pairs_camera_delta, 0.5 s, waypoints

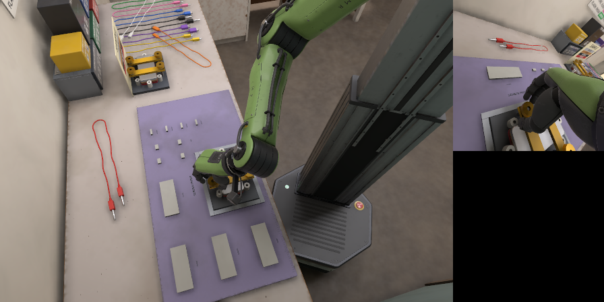R -36 80 716, 3 52 86, -86 -42 28, 36, tips 15 21 124, 24 72 125, 7 73 125, -10 40 66. Base. Camera 728, 1 -51 -86

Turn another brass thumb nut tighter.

position x=+1 y=-4 z=-1 rotation rx=-0.4 ry=-16.7 rz=-27.9 thumb thumb_x=+0 thumb_y=+0 thumb_z=+0 index index_x=+1 index_y=+1 index_z=+0 middle middle_x=-1 middle_y=+0 middle_z=+0 ring ring_x=+0 ring_y=+0 ring_z=+0 | base forward=+0 left=+0 turn_left=+0.0
